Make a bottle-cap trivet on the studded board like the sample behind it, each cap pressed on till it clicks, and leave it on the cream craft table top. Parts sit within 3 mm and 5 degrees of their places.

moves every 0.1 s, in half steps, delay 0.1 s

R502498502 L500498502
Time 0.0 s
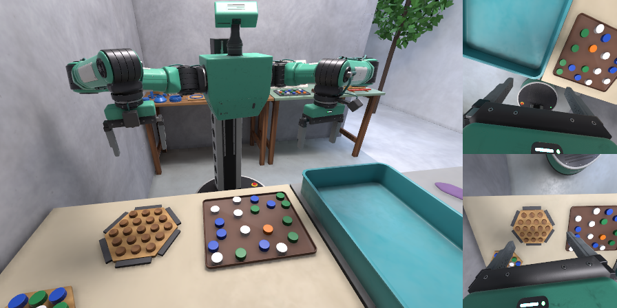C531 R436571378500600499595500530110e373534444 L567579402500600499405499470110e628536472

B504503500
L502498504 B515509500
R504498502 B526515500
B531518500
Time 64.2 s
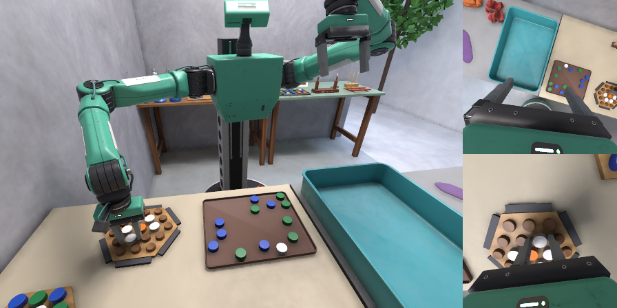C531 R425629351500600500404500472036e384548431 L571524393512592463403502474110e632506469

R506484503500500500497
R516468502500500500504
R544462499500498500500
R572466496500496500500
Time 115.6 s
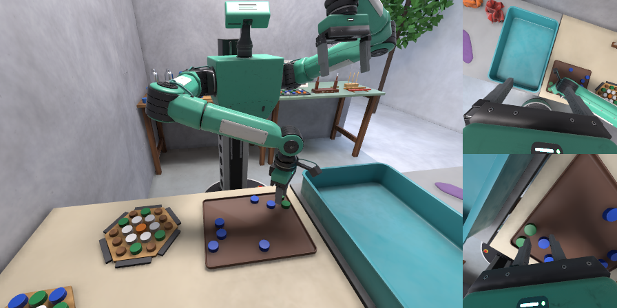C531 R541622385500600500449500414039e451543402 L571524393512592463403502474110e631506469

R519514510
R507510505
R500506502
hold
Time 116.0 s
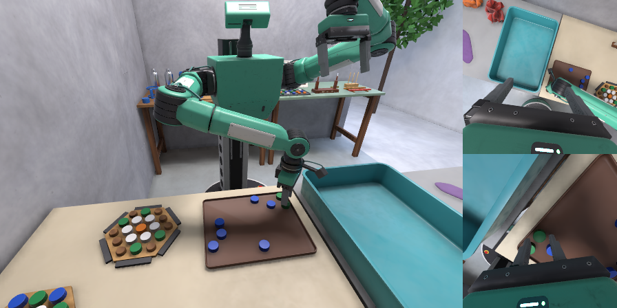C531 R545625387500600500450500413039e456546401 L571524393512592463403502474110e631506469

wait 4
R498498500
hold
hold
R498498502
hold
R498500502
R500508504
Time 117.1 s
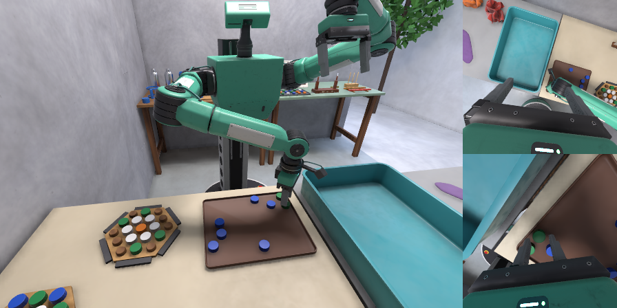C531 R545626387501600500450500413039e456546401 L571524393512592463403502474110e631506469

R500516504
R500518504
R500514502
R500508502
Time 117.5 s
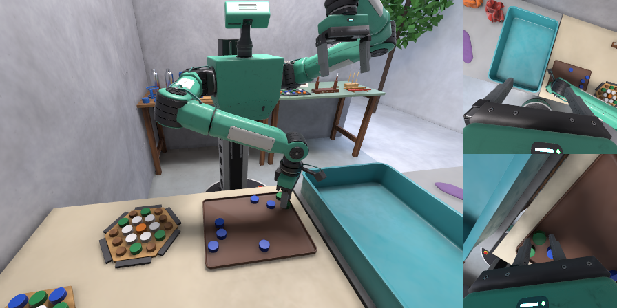C531 R545629387500600500450500413039e457548401 L571524393512592463403502474110e631506469

hold
hold
R500498502500500502462
hold
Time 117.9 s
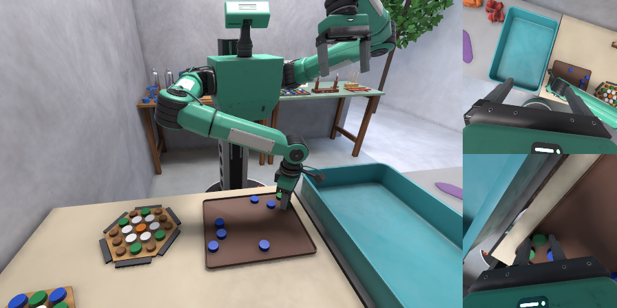C531 R545630387500600500450500413039e457548401 L571524393512592463403502474110e631506469

hold
hold
hold
hold
hold
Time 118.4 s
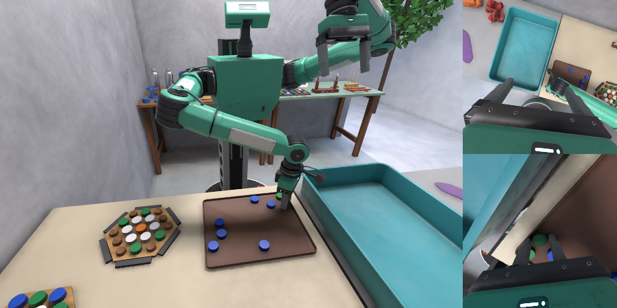C531 R545630387500600500450500413033e457548401 L571524393512592463403502474110e631506469

hold
R496490500
R490476499
R471464495500494498500
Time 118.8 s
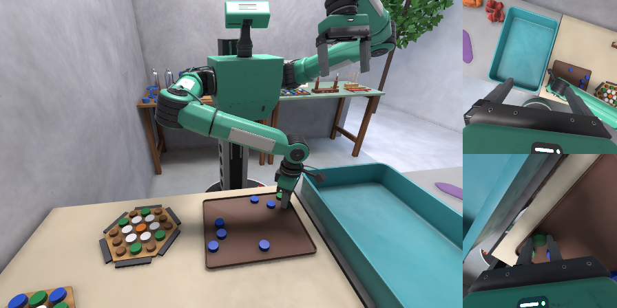C531 R545629387500600500450500413030e457548401 L571524393512592463403502474110e631506469

R444462486500484498500
R419468476500478500500
R401478472500474500500e416486509
R390484471500474500500e405484516
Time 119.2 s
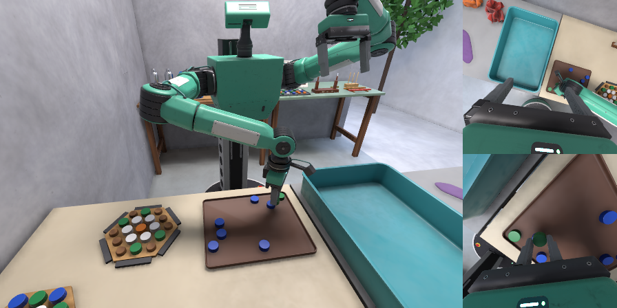C531 R532622383500600500461500408030e446544402 L571524393512592463403502474110e631506469

R386488470500474500500
R388494470500474502500
R388492468500474502500
R388496470500474500500
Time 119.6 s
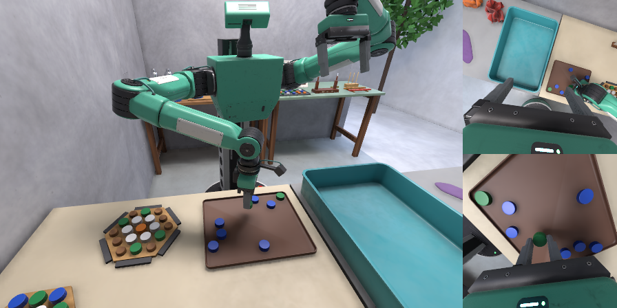C531 R508620377500600500479500402030e425542406 L571524393512592463403502474110e631506469

R390496469500474500500e419502535
R390498469500474500500e431502533
R390498469500474502500e432504537
R390498469500474502500e440504537
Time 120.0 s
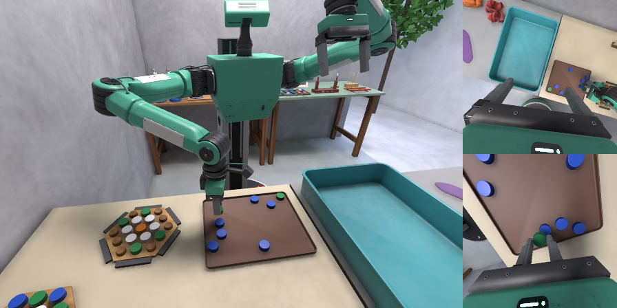C531 R484620370501600500498500400030e408542414 L571524393512592463404502474110e632506469

R390496469500474500500e442506538
R388496470500474500500e448502538
R390500469498474500500
R390498469498474500500
